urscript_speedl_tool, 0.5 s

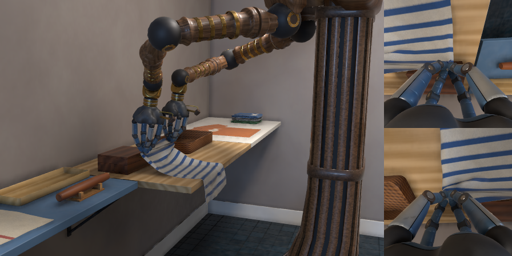R -89 381 2118, -13 99 5, -93 -10 -36, 1, tips 0 -10 180, 9 -1 181, 2 10 180, -12 1 181. L -192 383 1885, -12 99 7, 35 11 -93, 4, tips 0 12 180, 13 0 181, -1 -12 182, -13 0 181. Base. Camera 494, 0 16 99, 100 -1 0

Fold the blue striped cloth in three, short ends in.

speedl(in_tool([0.030, -0.033, 0.130, 0.00, 0.00, 0.00]), a=5) # right
rq_move(255) # right
set_thumb([0.000, 0.000, 0.000]) # right
set_index([0.000, 0.000, 0.000]) # right
set_middle([0.000, 0.000, 0.000]) # right
set_ring([0.000, 0.000, 0.000]) # right
speedl(in_tool([0.033, 0.031, 0.132, 0.00, 0.00, 0.00]), a=5) # left
rq_move(255) # left
set_thumb([0.000, 0.000, 0.000]) # left
set_index([0.000, 0.000, 0.000]) # left
set_middle([0.000, 0.000, 0.000]) # left
set_ring([0.000, 0.000, 0.000]) # left
set_base([0.000, 0.000, 0.000])
